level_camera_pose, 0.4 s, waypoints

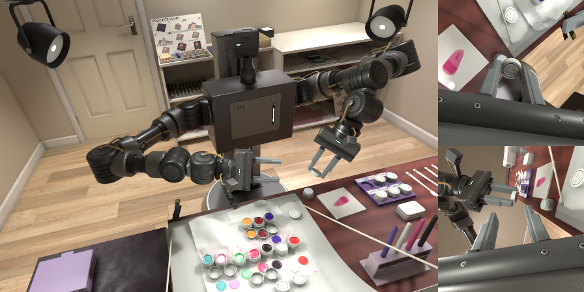R 120 498 581, 99 15 2, -13 91 -39, 42. L 246 517 595, -46 88 -10, -77 -34 54, 30. Base. Camera 623, -5 57 82, 100 8 0
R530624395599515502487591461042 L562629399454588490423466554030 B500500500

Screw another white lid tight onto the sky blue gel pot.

R526629400599509487484550415042 L558636400499600499415500553001
